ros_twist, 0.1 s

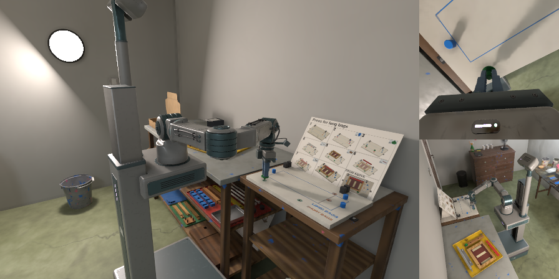R 393 -279 56, 0 -1 -100, -50 -87 1, 12. Base. Camera -377 -947 522, 54 79 -29, 82 -57 -1

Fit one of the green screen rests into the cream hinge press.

twist: {linear: {x: 0.001, y: -0.003, z: -0.054}, angular: {x: 0.00, y: 0.00, z: 0.00}}
gripper: {position: 0.000}
cmd_vel: {linear: {x: 0.000, y: 0.000}, angular: {z: 0.00}}
